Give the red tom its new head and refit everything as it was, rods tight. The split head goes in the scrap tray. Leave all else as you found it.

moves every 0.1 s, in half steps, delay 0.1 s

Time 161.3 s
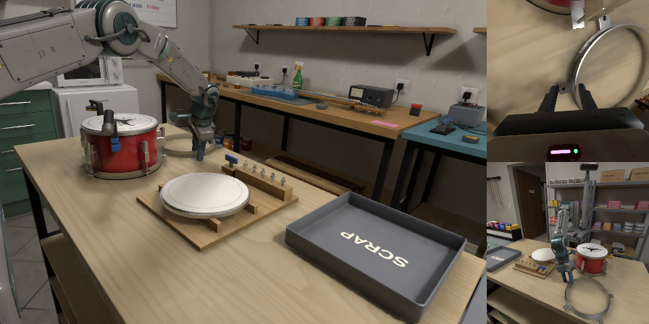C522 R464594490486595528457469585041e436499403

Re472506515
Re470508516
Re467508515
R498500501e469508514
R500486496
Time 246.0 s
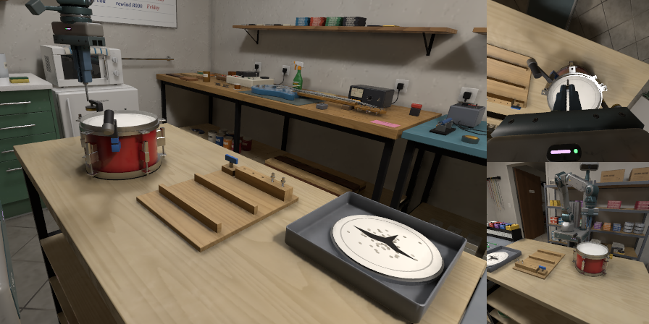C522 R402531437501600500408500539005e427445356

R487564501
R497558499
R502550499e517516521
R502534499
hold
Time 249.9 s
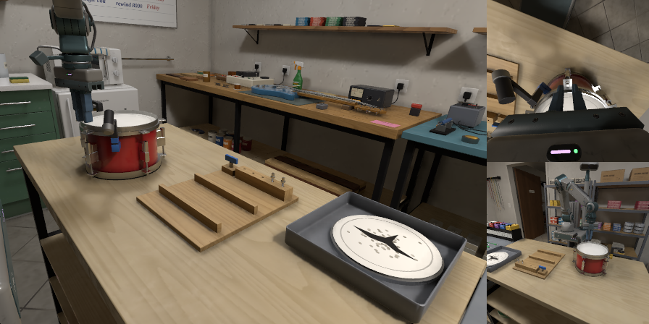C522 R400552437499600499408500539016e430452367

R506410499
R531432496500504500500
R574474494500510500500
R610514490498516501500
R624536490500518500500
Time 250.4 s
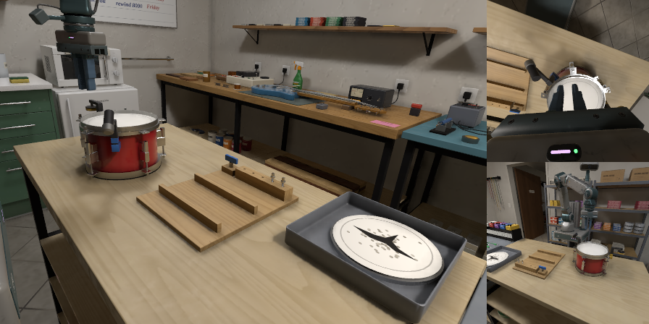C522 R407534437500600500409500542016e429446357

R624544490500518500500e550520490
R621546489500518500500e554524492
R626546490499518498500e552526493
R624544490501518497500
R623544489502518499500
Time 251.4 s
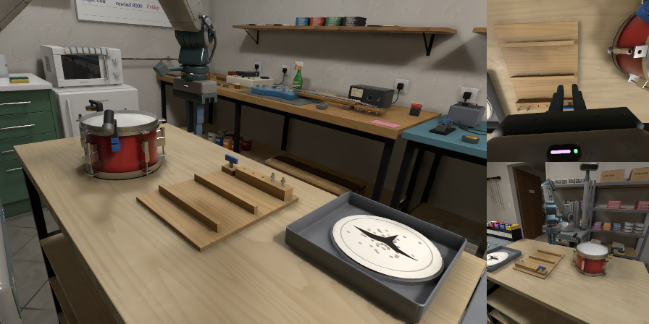C522 R474558432499600500428500569016e456462355

R626546490499518498500e550562507
R621544489499518498500e545566512
R615542490501516497500e543566511
R606540490501514497500
R587532492502512499500
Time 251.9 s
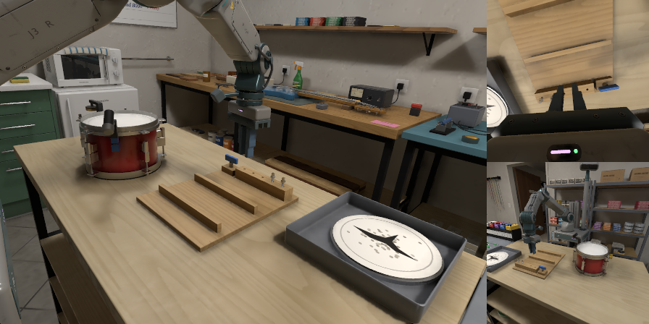C522 R507570429499600500440500580016e470479356

R566524495500510500500
R543514497499506498500
R518506500
hold
R498500501
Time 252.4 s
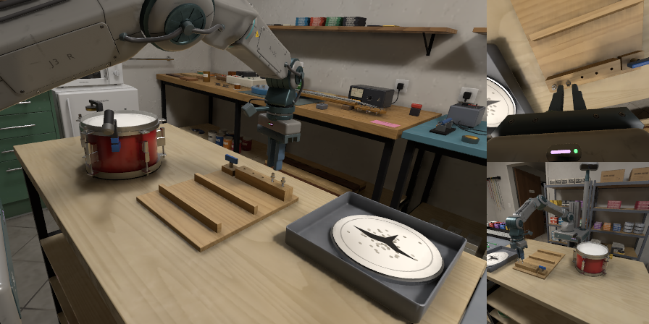C522 R523576428500600500447500585016e474491359

hold
hold
R498512501500502500500
R498524501
R498528501500502500500
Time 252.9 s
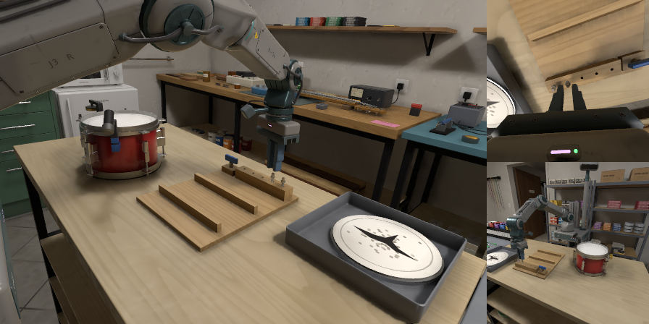C522 R522577428500600500447500585016e474491360

R500520500
R500510500
hold
hold
hold
R500500500500500500484
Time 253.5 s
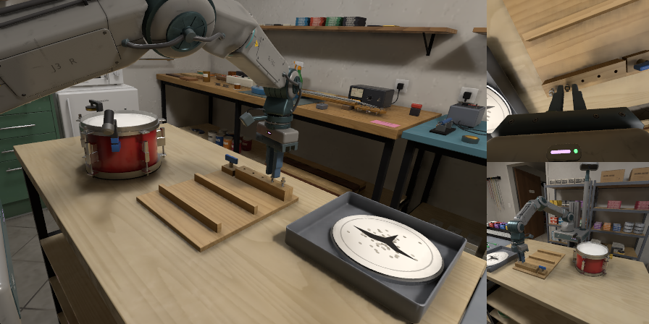C522 R522581428500600500448500585016e475493360

hold
hold
hold
R500488500
R500468500
R500446500
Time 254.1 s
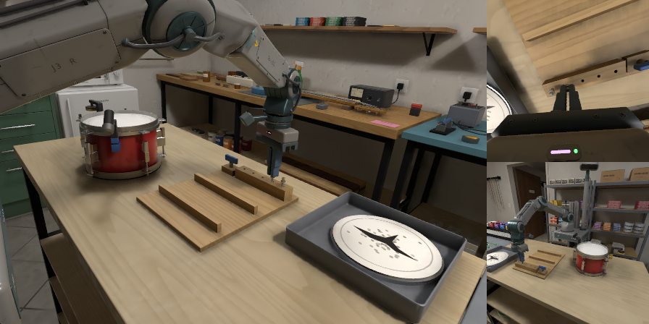C522 R522580428500600500448500585005e475492360

R496430502
R479428512
R452432529e477462502
R426442546500500500500
R409456561
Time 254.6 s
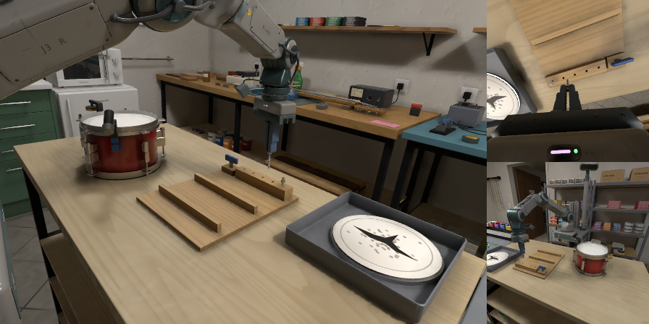C522 R517563431500600500448500585005e470484360

R398464566
R396468566
R396468566
R395468567e462486536
R395466567
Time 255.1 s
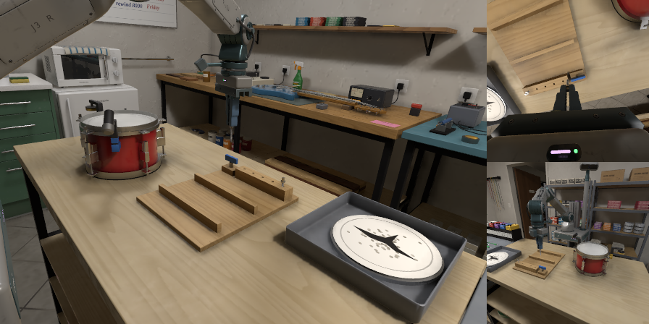C522 R491553448500600500448500585005e459475369

R396468566
R396468566
R396468566
R396466565
R396468565503500501500
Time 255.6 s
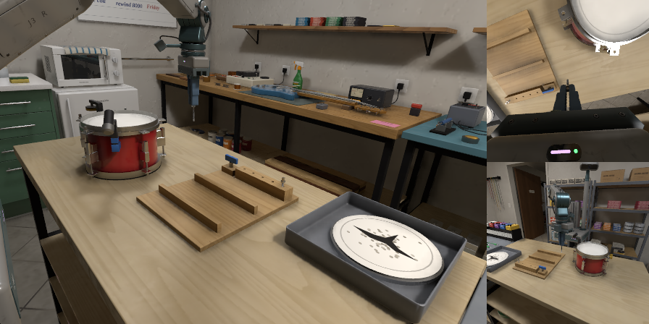C522 R462544466500600500448501585005e446473381

R403482561e455518550
R416504553e462526547
R441526539e473526537
R471536518e491518519
R493532503
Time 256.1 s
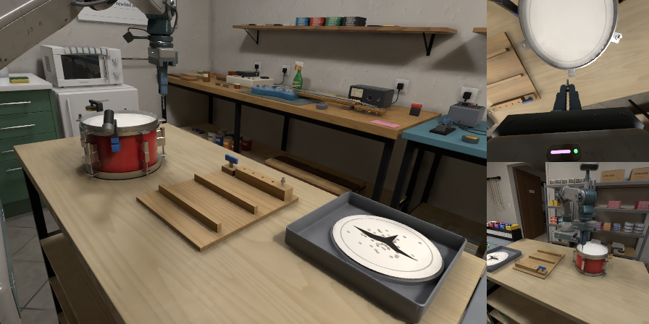C522 R439543481500600500448500585005e435478393

hold
hold
R500500500
hold
R501506502
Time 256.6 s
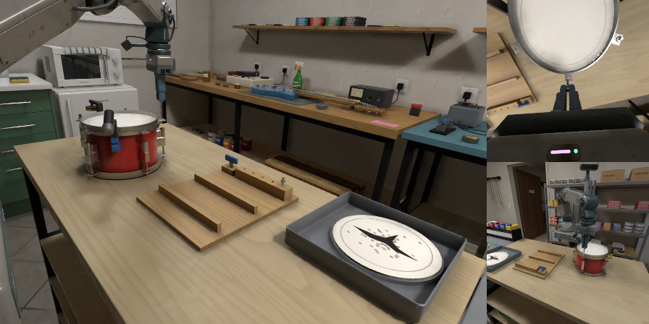C522 R438547481500600501448499585005e435479393

R500514504501502502500
R498520505
R499518503501500502500
R500512500
hold
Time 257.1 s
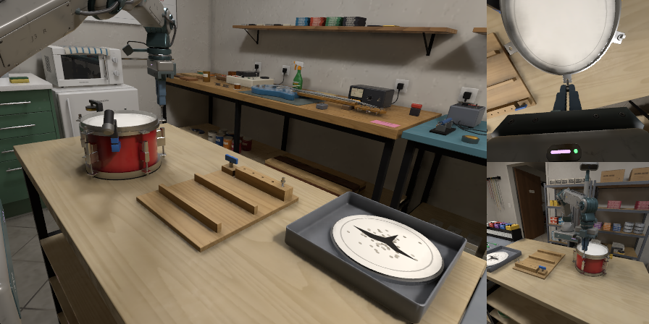C522 R437550482499600501448499586005e436481394

hold
hold
R500516500
R500532500
R500540500
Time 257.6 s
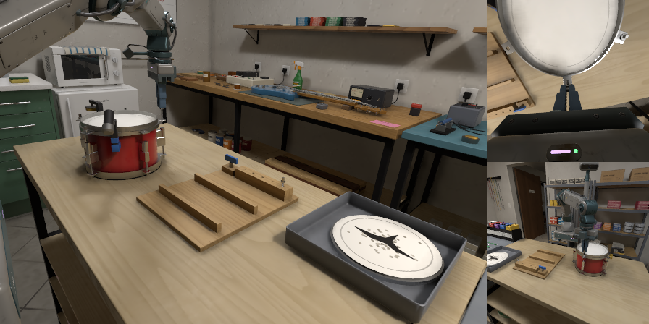C522 R438553482499600501448498586005e436481394

R500534500
R500520500
hold
hold
hold
R500500500500500500515
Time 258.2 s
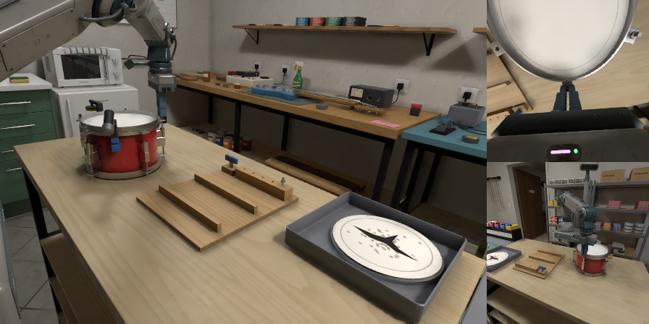C522 R437559482499600501448499586005e437483395

R500500500500500500511
hold
hold
R502488499
R505468496
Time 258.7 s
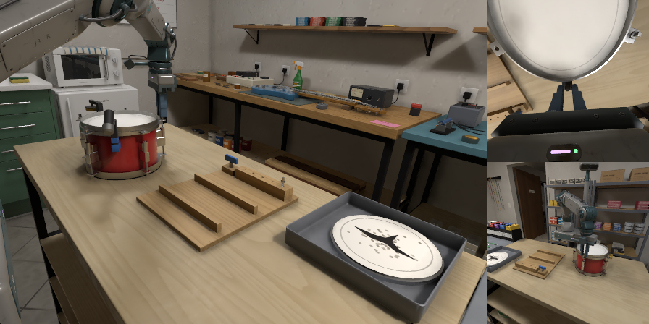C522 R437559482499600501448499586016e437483395

R525462482500498500500
R557476462500494500500
R586498444500492500500e552480451
R600516435500492500500e560486445
R602524430500490500500e557490447
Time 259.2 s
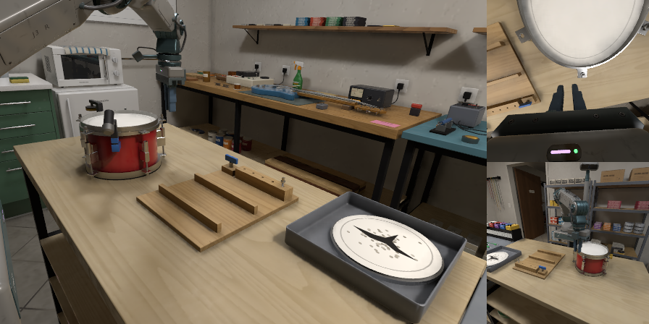C522 R449554475499600501445499584016e443478388

R604528429499490498500e553496448
R604528429499490498500
R605530431498490501500
R603530432498490501500
R603530432500492500500
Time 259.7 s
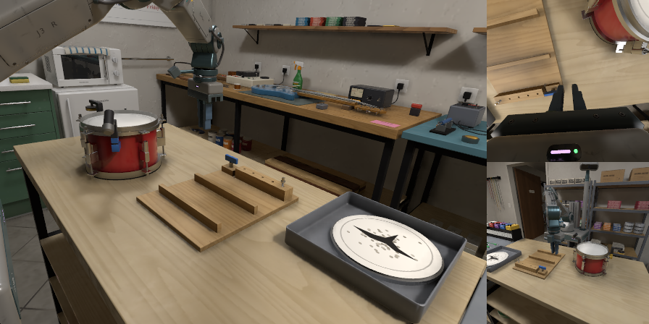C522 R477561456499600501438499578016e457478374

R602528430499492498500e546516452
R604528429499490498500
R605528431500490500500
R603528432500490500500
R597528434499492498500
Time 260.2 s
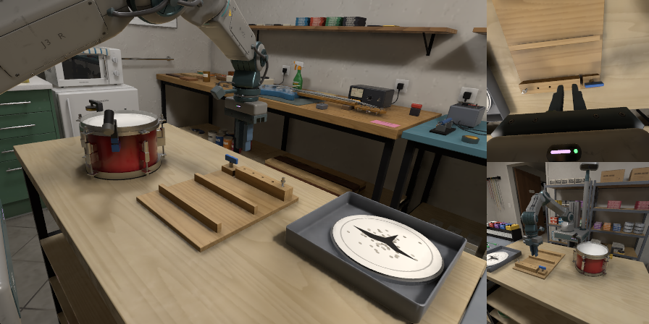C522 R505569438499600500431499572016e469483362

R590526438499492498500
R575520449500492500500e529536473
R556516460e522530481
R534510478499498498500e511518490
R514504491499498498500
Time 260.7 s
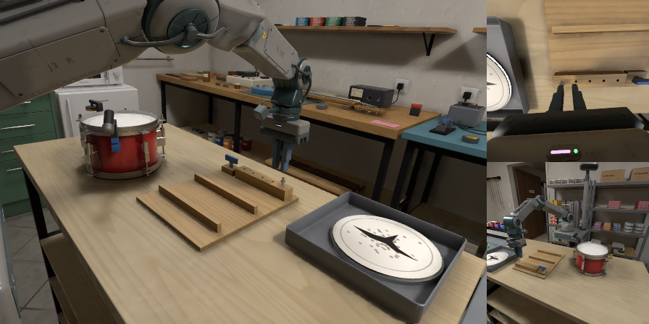C522 R527575423499600500426499567016e477492355

hold
hold
hold
hold
R498510501
R498522501500502500500
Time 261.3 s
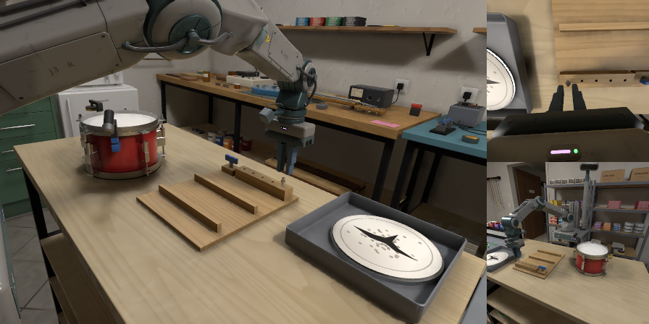C522 R529576422500600500425500567016e478493355

R498526501
R498520501
R498512501
R500504500
hold
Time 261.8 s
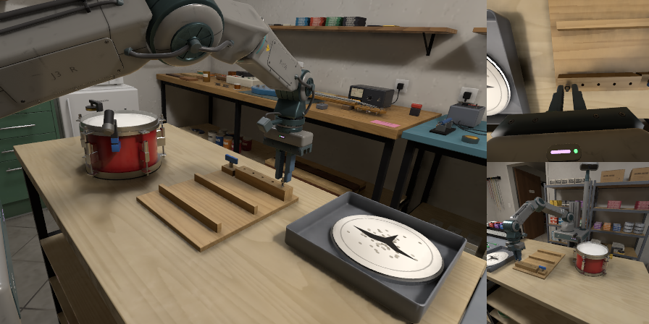C522 R528581422500600500426500567016e478495355

hold
R500500500500500500484
R500500500
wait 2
R500488500
R500468500
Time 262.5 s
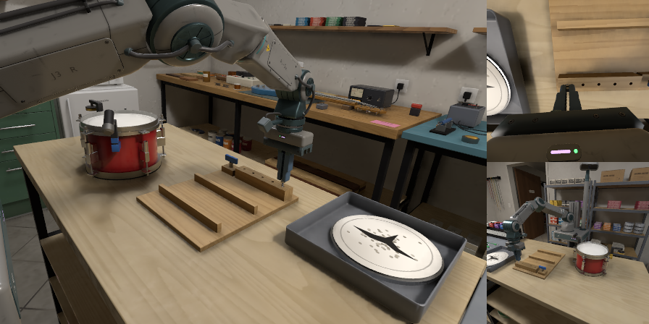C522 R528581422500600500426500567005e478495355

R498448501
R496432500500498500500
R480428505500490500500
R452430511500476500500
R421440520500462500500
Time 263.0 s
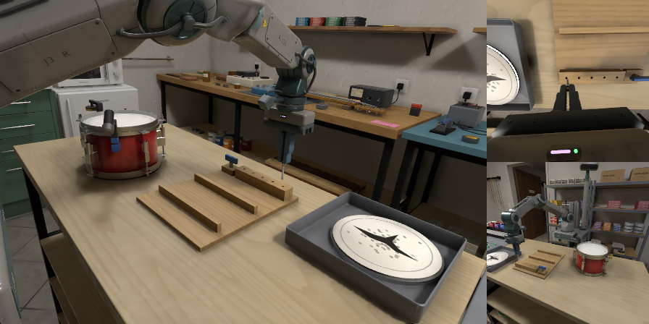C522 R527567423500600500424500565005e475487354

R398454528500450500500e473446484
R387466531498446501500e474454488
R384468530499444503500
R382466531501442502500
R382466531501442502500
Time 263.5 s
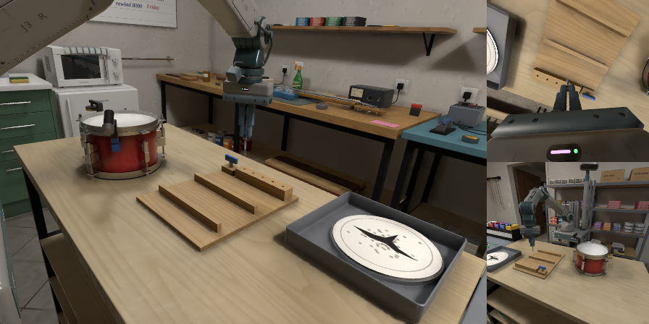C522 R500555430500600500403500525005e467473351

R382468531498444501500
R384468530498444501500e474478510
R382466531501442502500e476482511
R384466530501442502500e476484516
R384468530500444500500e475488523
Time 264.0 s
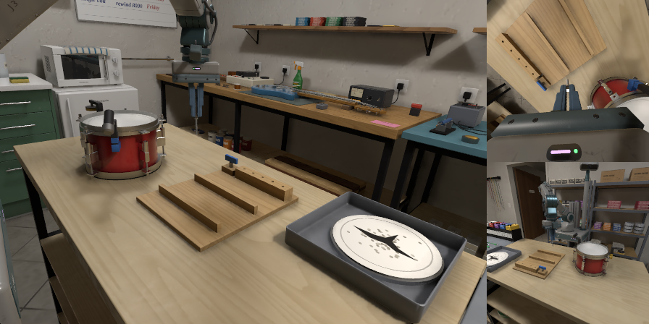C522 R468546438500600500404500471005e459465353

R383468533500444500500
R392480529498448501500
R407504524499454503500
R435526517501468502500
R468536508500484500500
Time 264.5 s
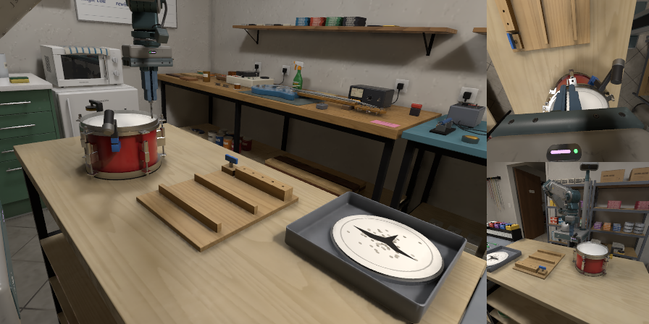C522 R438540445500600499430500429005e453463360

R492532502500496500500
R500516500
hold
hold
R499510498501500502500
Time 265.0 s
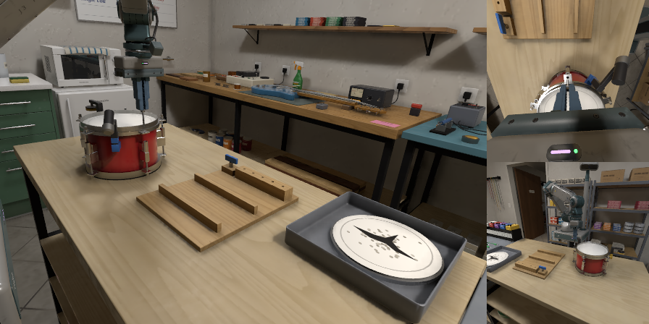C522 R434546446500600500435500424005e453465363

R498522496502500504500
R500524496e515512499
R501516497
R500510500
hold
